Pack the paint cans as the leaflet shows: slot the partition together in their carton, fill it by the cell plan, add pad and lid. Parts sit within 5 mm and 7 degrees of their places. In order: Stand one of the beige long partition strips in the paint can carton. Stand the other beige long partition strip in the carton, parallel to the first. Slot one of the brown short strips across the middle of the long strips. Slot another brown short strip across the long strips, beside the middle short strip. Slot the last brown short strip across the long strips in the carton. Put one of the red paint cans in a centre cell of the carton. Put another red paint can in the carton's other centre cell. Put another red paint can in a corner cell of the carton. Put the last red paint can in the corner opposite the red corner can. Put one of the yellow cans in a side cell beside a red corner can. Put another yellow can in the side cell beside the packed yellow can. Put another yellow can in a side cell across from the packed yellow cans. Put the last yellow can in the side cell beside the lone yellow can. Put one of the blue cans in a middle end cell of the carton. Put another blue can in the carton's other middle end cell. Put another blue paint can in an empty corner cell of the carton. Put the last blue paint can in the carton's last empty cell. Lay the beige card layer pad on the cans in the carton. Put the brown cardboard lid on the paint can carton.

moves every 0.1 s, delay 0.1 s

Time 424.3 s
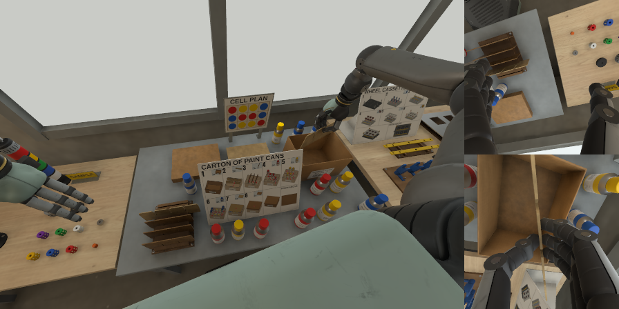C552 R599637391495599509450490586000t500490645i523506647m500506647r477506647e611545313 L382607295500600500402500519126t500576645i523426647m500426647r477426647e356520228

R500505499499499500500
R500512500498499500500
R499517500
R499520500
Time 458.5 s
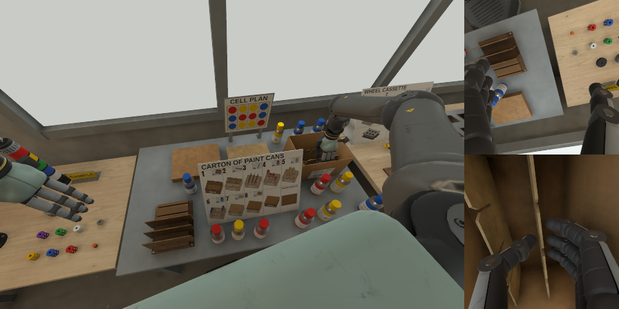C552 R608678378502599488515487402012t500484645i523514647m500514647r477514646e596564325 L382607295500600500402500519126t500576645i523426647m500426647r477426647e356520228

R500489498e502498500
R500485498e504495499
R500480499
R500474499
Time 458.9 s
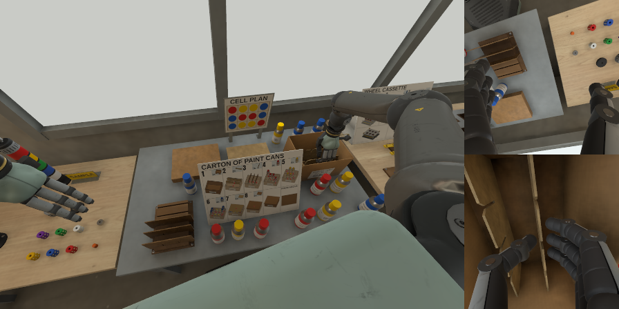C552 R608674378502599488515487402012t500484645i523514647m500514647r477514646e598562323 L382607295500600500402500519126t500576645i523426647m500426647r477426647e356520228

R500464499
R499454498
R497444497
R493440495e512471491
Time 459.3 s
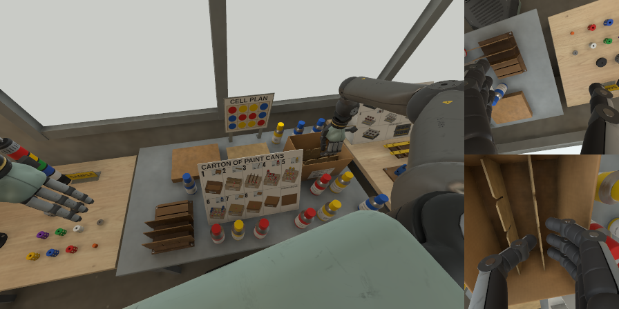C552 R607659378502599488515488402012t500484645i523514647m500514647r477514646e603554320 L382607295500600499402500519126t500576645i523426647m500426647r477426647e356520228

R486444490
R480452486e510478489
R472460481e507476490
R461466475e506473489
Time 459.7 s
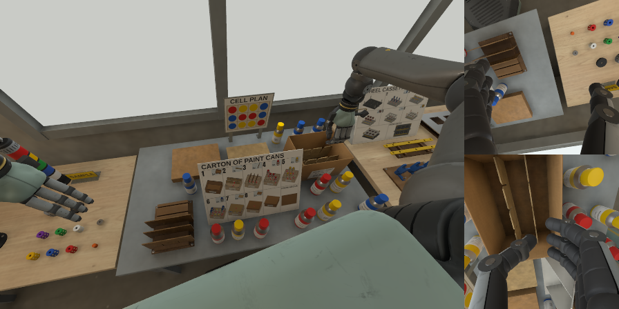C552 R602636375502599488515488402012t500484645i523514647m500514647r477514646e610544314 L382607295500600500402500519126t500576645i523426647m500426647r477426647e356520228

R451474468e504478491
R447484465500500500500e502485494
R445494464
R444500465
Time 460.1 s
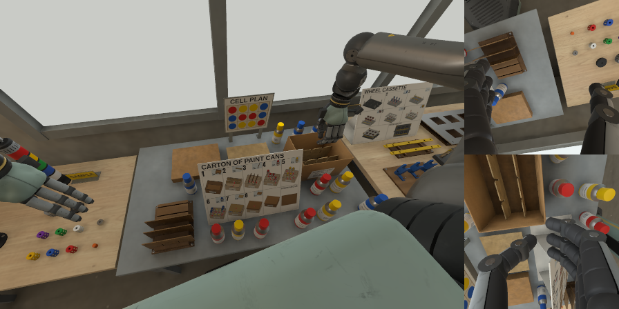C552 R583625363503599489515488402012t500484645i523514647m500514647r477514646e613535309 L382607295500600500402500519126t500576645i523426647m500426647r477426647e356520228

R445505465
R444507466e484494515
R442507466e479492519
R442507468e472492523
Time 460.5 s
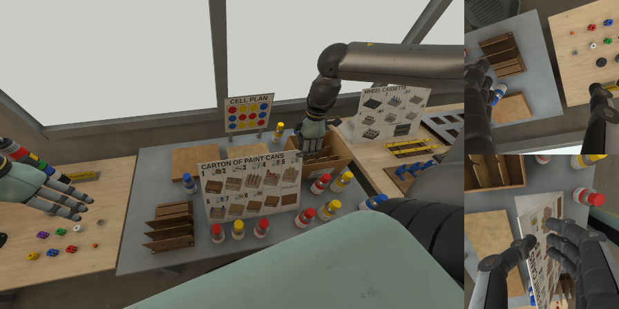C552 R559626349503599489515488402012t500484645i523514647m500514647r477514646e609533312 L382607295500600500402500519126t500576645i523426647m500426647r477426647e356520228

R441507469e466493526
R440507470e459494528
R439508471e453495529
R439508473e448498528
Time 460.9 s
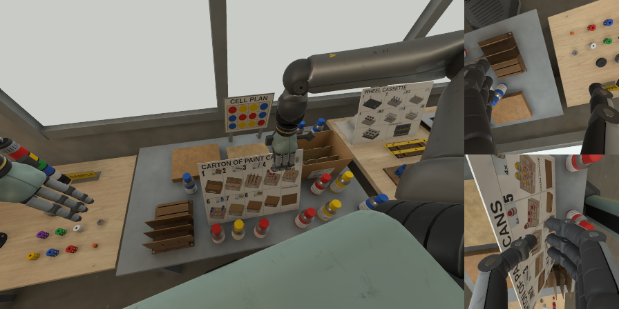C552 R534629336503599489515488402012t500484645i523514647m500514647r477514646e596529323 L382607295500600500402500519126t500576645i523426647m500426647r477426647e356520228

R439507475e444500525
R438507476500500502500e440502521
R438506477e439504517
R439506478e437506512
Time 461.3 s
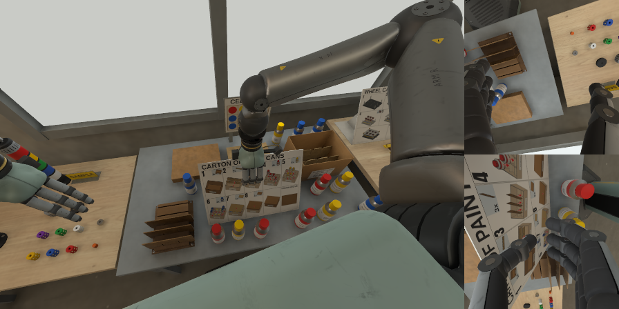C552 R507633326503599489515489402012t500484645i523514647m500514647r477514646e572529334 L382607295500600499402500519126t500576645i523426647m500426647r477426647e356520228

R439507479e435507507
R439507480
R439507481
R440510481
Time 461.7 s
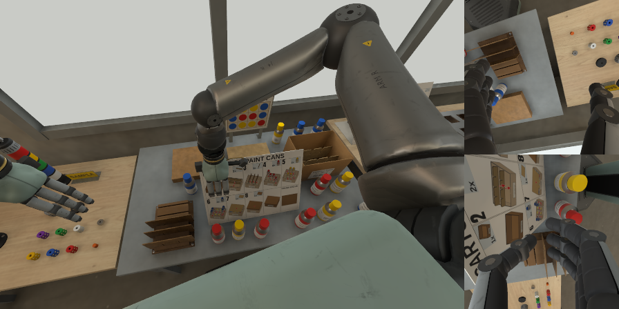C552 R480636318502599489515489402012t500484645i523514647m500514647r477514646e544532338 L382607295500600500402500519126t500576645i523426647m500426647r477426647e357520228

R442516482
R445524483e442519484
R452534485
R463544488501500501500
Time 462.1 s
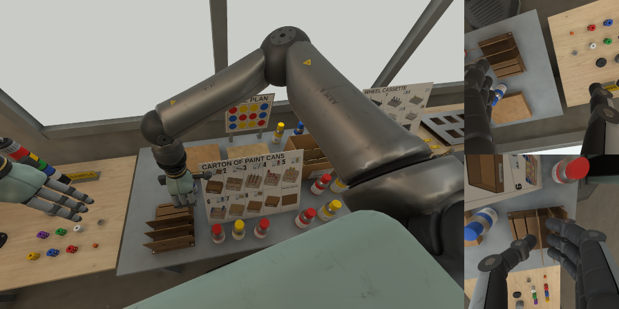C552 R454643311502599489515488402012t500484645i523514647m500514647r477514646e518539334 L382607295500600500402500519126t500576645i523426647m500426647r477426647e357520228

R477547492
R490540497
R498527500
R501512500e498515499
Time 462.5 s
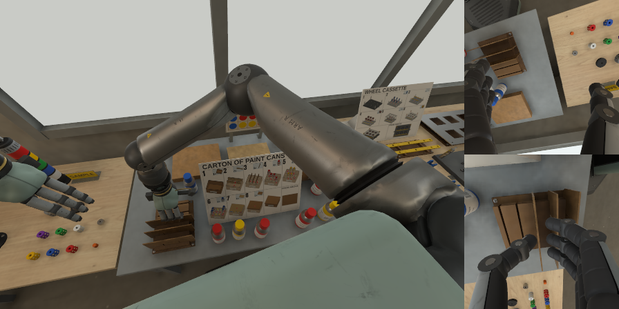C552 R443662308502599489515489402012t500484645i523514647m500514647r477514646e504552328 L383607295500600500402500519126t500576645i523426647m500426647r477426647e357520228

R502502500e500506500
Re500501500
hold
hold
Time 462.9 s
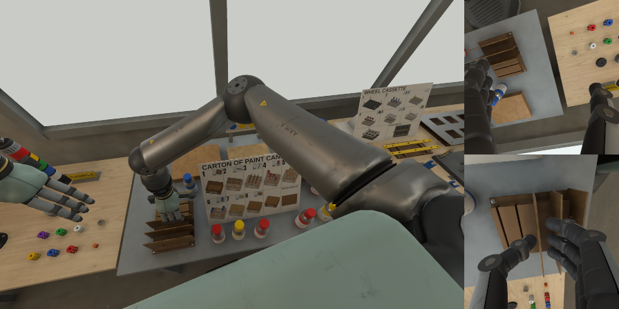C552 R442666308502599490515489402012t500484645i523514647m500514647r477514646e503556327 L382607295500600500402500519126t500576645i523426647m500426647r477426647e357520228

hold
hold
R503499500
R504499500
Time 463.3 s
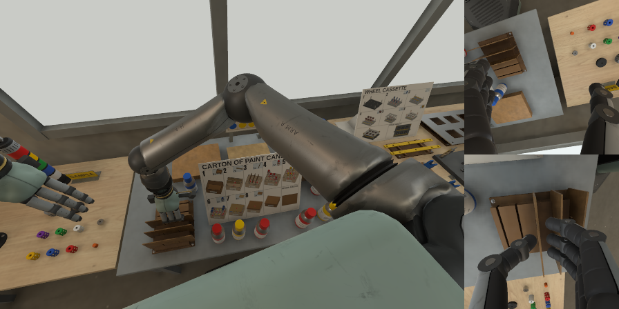C552 R442665308502599490515489402012t500484645i523514647m500514647r477514646e504555328 L382607295500600500402500519126t500576645i523426647m500426647r477426647e357520228

hold
hold
hold
R500510500
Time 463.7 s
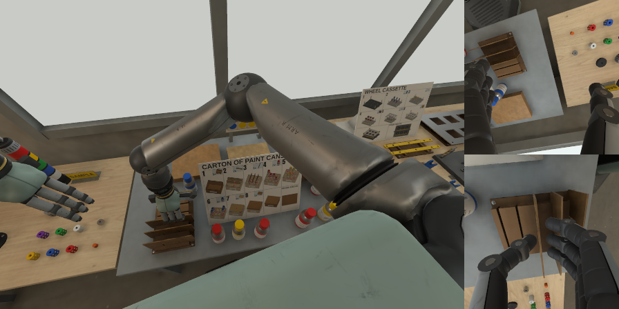C552 R443665308502599490515489402012t500484645i523514647m500514647r477514646e504555328 L382607295500600500402500519126t500576645i523426647m500426647r477426647e357520228

R500520500500499500500
R501521499
R501517499
R501515499
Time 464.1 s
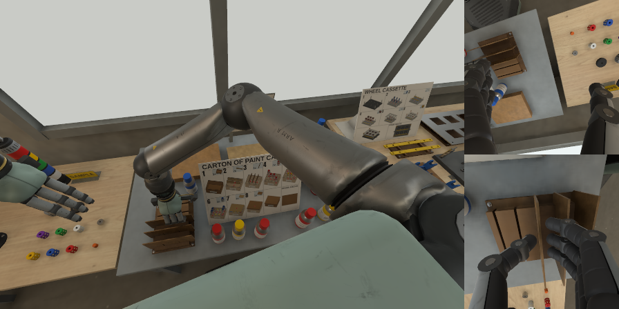C552 R443673308502599490516489402012t500484645i523514647m500514647r477514646e503559327 L382607295500600500402500519126t500576645i523426647m500426647r477426647e357520228

R501513499
R501507500
hold
hold
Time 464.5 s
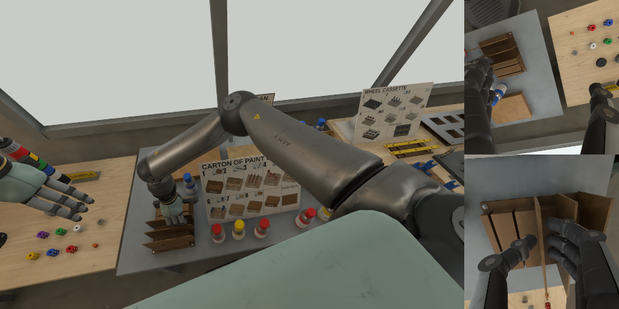C552 R442677308502599490516489402012t500484645i523514647m500514647r477514646e502563325 L382607295500600500402500519126t500576645i523426647m500426647r477426647e357520228

Rt500503500i500496500m500497500r500497500
Rt500504500i500495500m500495500r500495500
Rt500504500i500494500
Rt500504500i500494500m500495500r500495500
Rt500504500i500494500m500495500r500495500
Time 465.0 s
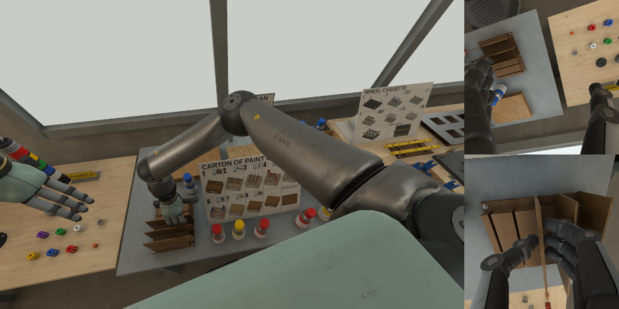C552 R442677308502599490516489402005t500488645i523510647m500510647r477510647e502563325 L382607295500600500402500519126t500576645i523426647m500426647r477426647e357520228

Rt500504500m500495500r500495500
Rt500501500i500499499m500499500r500499500
R502500499t500503498i500498498m500499499r500499499
Rt500507497i500496498m500498498r500498498
Rt500508496i500495498m500496498r500497498
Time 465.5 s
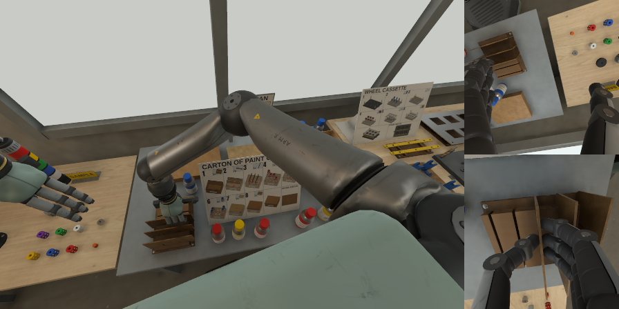C552 R442677308502599490516489402001t500489645i523507647m500507647r477507647e502563326 L382607295500600500402500519126t500576645i523426647m500426647r477426647e357520228

hold
R501491499i500495498r500496499
R501477499
R502461500500501500500
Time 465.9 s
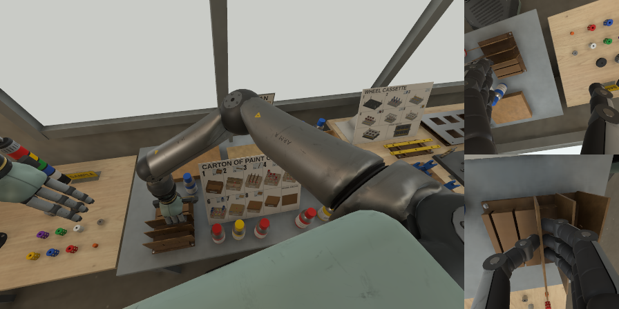C552 R442675308502599490516489402000t500490644i523507647m500507646r477507646e502563326 L382607295500600500402500519126t500576645i523426647m500426647r477426647e357520228

R502447501500503500500
R504439502500505500500
R505438504500506500500e514461507
R508437508500506500500e517459506
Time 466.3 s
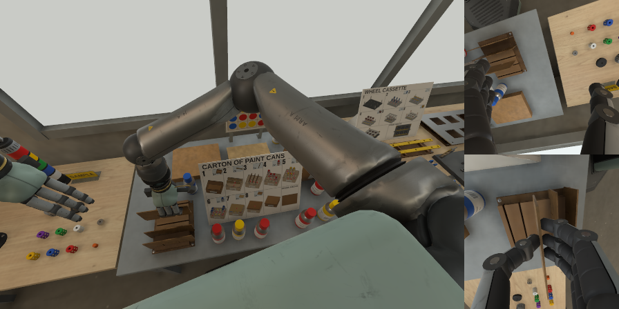C552 R443652309501599490511490401000t500490644i523506647m500507646r477507647e507550330 L382607295500600500402500519126t500576645i523426647m500426647r477426647e357520228

R511438511500507499500
R515440516499508499500e522457502
R519445521499508500500e525457500
R524449527500508500500e531464501
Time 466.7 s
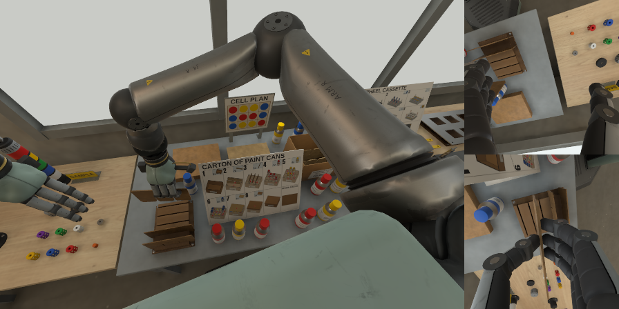C552 R448626315500599490500490401000t500490644i523506647m500507646r477507647e516532332 L382607295500600500402500519126t500576645i523426647m500426647r477426647e357520228

R529456532500508500500e534465499
R533465539500509500500e535470498
R537474544500509500500e535481500
R539485546500509499500
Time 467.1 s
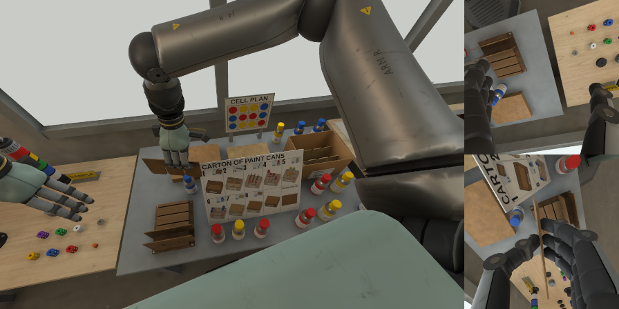C552 R460609330498599490487490401000t500490644i523506647m500507646r477507647e532516331 L382607295500600500402500519126t500576645i523426647m500426647r477426647e357520228

R540493548500510499500
R541500547500510500500
R541504547500510500500
R543506547500510500500
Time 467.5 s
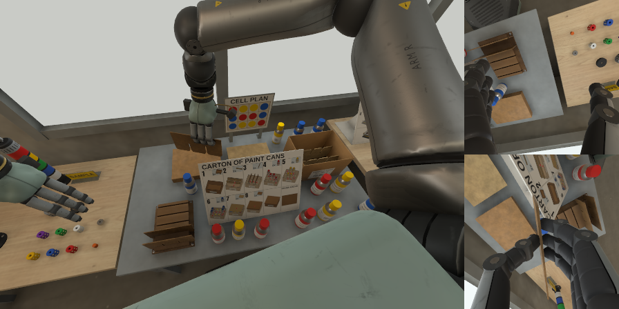C552 R478606350497599490473489404000t500490644i523506647m500507646r477507647e547515332 L382607295500600500402500519126t500576645i523426647m500426647r477426647e357520228

R544506544500510500500e521506502
R548506540501510500500e522503500
R551506537501510500500
R554506532501510500500
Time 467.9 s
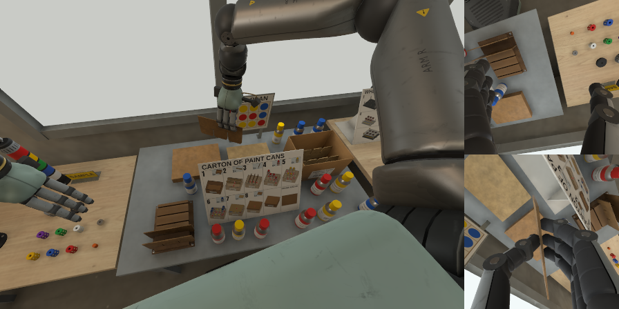C552 R497609369495599490459489410000t500490644i523506647m500507646r477507647e558517333 L382607295500600500402500519126t500576645i523426647m500426647r477426647e357520227

R557506527500510499500
R560506522500511499500
R561506517501511500500
R561506511501510500500e534506491
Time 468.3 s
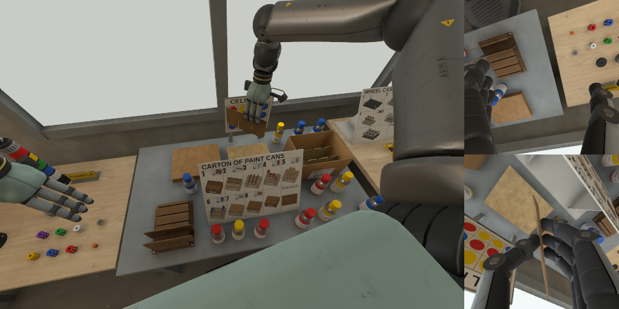C552 R522612380494599491445489417000t500490644i523506647m500507646r477507647e571521331 L382607295500600500402500519126t500576645i523426647m500426647r477426647e356520227

R563506505500509500500e534504488
R562505500500509500500e535508487
R563505497501510499500e537512485
R562506495501509499500
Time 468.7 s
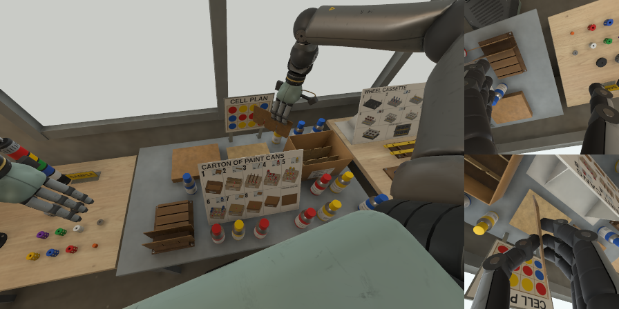C552 R549615382492599492434489426000t500490644i523506647m500507646r477507647e588524326 L382607295500600500402500519126t500576645i523426647m500426647r477426647e356520227

R562506494500508500500
R563505494500509500500
R563505494500509499500
R562506493500507499500
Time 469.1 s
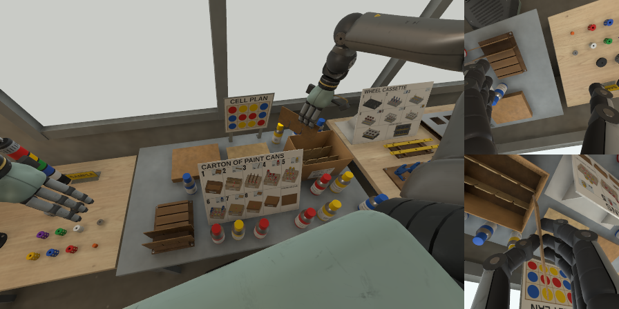C552 R576618379491599493424489436000t500490644i523506647m500507646r477507647e603529317 L382607295500600500402500519126t500576645i523426647m500426647r477426647e356520228

R561508493500507500500i500496499m500497499r500495498e517508486
R557517494500507499500
R548528495500506499500
R534534496500505499500e505521500
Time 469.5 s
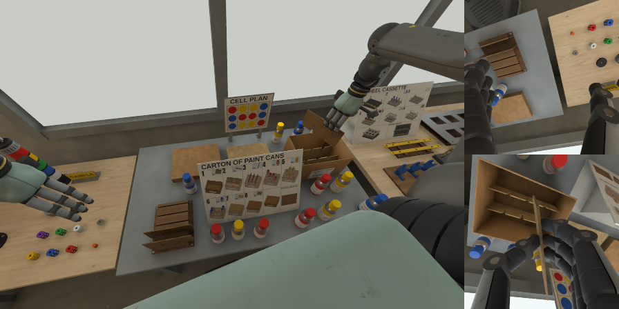C552 R601624377491599494418489444000t500490644i523506647m500507646r477507646e612534310 L382607295500600500402500519126t500576645i523426647m500426647r477426647e356520228

R519532497500504499500e503519501
R507522498
R500509499501501500500
hold
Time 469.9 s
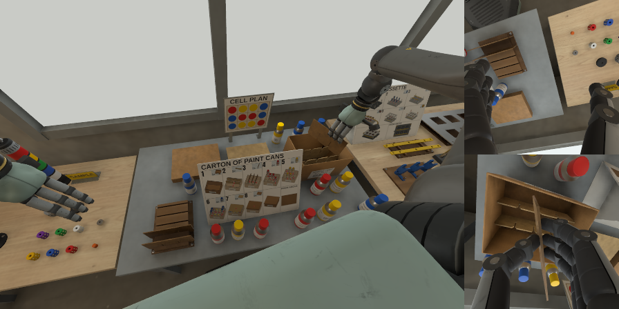C552 R609637376491599494415489448000t500490644i523506647m500507646r477507646e613541309 L382607295500600499402500519126t500576645i523426647m500426647r477426647e356520228

hold
hold
hold
hold
R498498498
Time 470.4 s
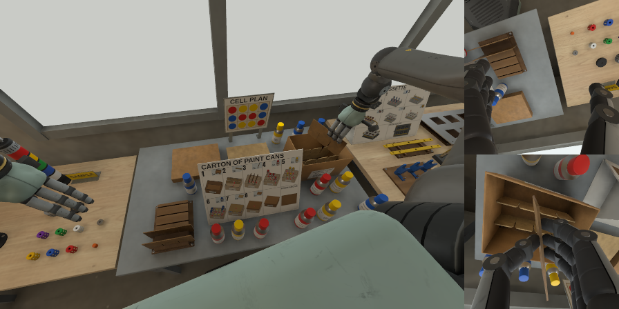C552 R608637376491599495415490448000t500490644i523506647m500507646r477507646e614541309 L382607295500600500402500519126t500576645i523426647m500426647r477426647e356520228

R497498498
hold
hold
hold
R501506499499500501500
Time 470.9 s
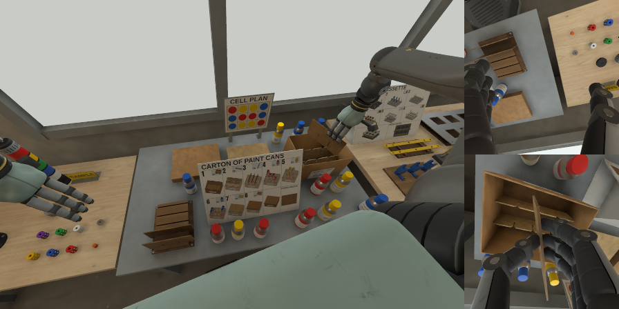C552 R608636376491599495415490448000t500490644i523506647m500507646r477507646e614541309 L382607295500600500402500519126t500576645i523426647m500426647r477426647e356520228

R503513500498500502500e491509511
R502519500498500502500
R500523499
R499522499
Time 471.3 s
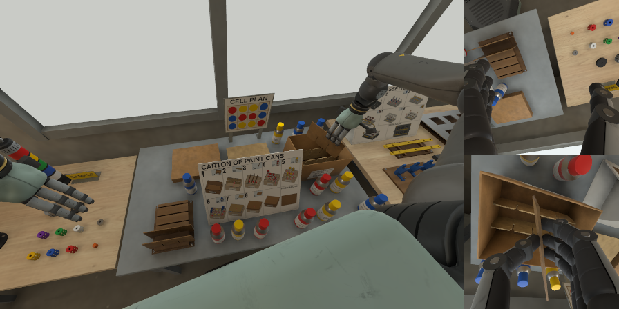C552 R609642376489599492415486448000t500490644i523506647m500507646r477507646e612545312 L382607295500600500402500519126t500576645i523426647m500426647r477426647e356520228

R500520498e496514504
R500515498
R500512498
R499505499
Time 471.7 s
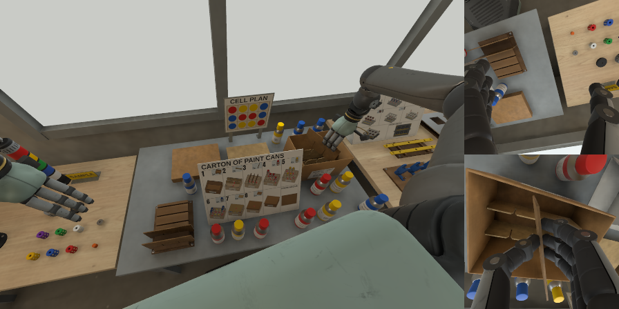C552 R609651376489599492416486448000t500490644i523506647m500507646r477507646e611549313 L382607295500600500402500519126t500576645i523426647m500426647r477426647e356520228

R499501499
hold
hold
R502500498500504500500
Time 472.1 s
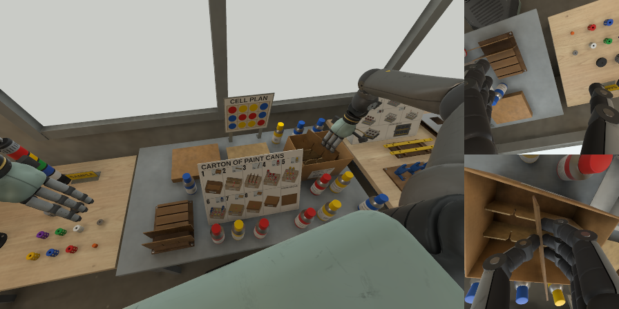C552 R609653376489599492416486448000t500490644i523506647m500507646r477507646e610550314 L382607295500600500402500519126t500576645i523426647m500426647r477426647e356520228

R504502498500508500500
R505504499500510500500
R504504499500509500500
R503504498500506500500
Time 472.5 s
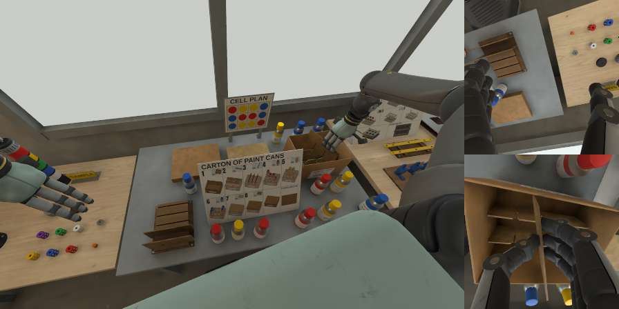C552 R610654376488599493410486458000t500490644i523506647m500507646r477507646e611551313 L382607295500600500402500519126t500576645i523426647m500426647r477426647e356520228

R502503498500504500500
R500502499i500495498
R499503499
R499503499
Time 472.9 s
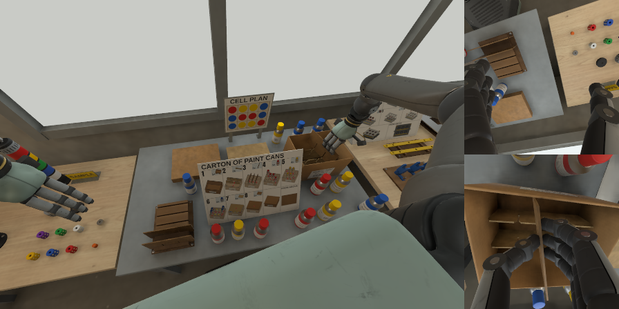C552 R611656376487599494408486463000t500490644i523506647m500507646r477507646e611552313 L382607295500600500402500519126t500576645i523426647m500426647r477426647e356520228

R499503498501501500500
R498501498501502500500
R498499498500504500500
R497498498500504500500
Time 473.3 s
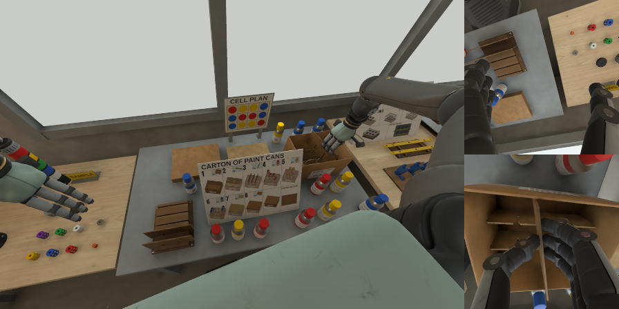C552 R610657376487599495407486465000t500490644i523506647m500507646r477507646e611552313 L382607295500600500402500519126t500576645i523426647m500426647r477426647e356520228

R497499498500504500500
R497499498500505500500
R496499498500505500500
R497499498500504500500
